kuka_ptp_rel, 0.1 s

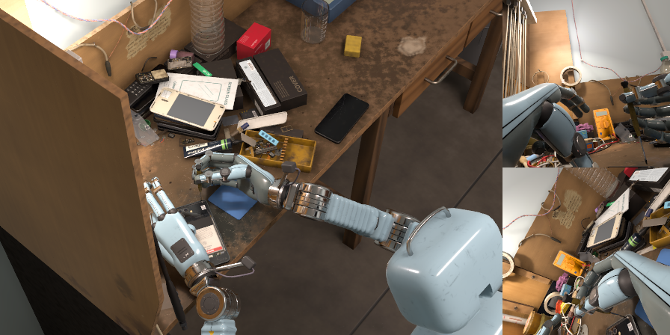R joints 72 29 -18 111 7 -68 138, 782 -1 860, 49 87 8, 84 -44 -30, 4, tips 17 76 127, 24 94 124, 7 100 128, -11 108 123, -28 111 106. L joints 63 51 -22 109 0 -35 81, 791 80 822, 59 -55 -60, -73 -6 -68, 108, tips 15 -30 126, 25 -155 128, 6 -155 127, -9 -63 72, -21 -61 62. Torso joints 70. Camera 79 683 2145, 39 -47 -79, -77 -64 0

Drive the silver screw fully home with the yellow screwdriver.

R: PTP_REL {A1 0.02, A2 3.45, A3 0.64, A4 -2.71, A5 10.60, A6 5.95, A7 -5.83}
R: GRIP(0.0)
